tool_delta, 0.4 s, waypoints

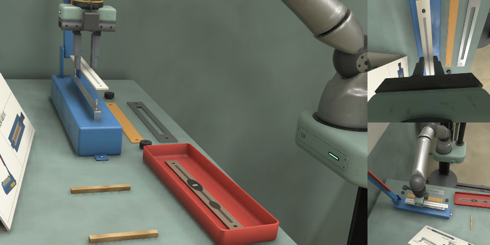R -183 282 1213, 0 100 0, 94 0 35, 23. Camera 422, 3 31 95, 100 -9 0

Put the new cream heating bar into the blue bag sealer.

R519501519500500502478
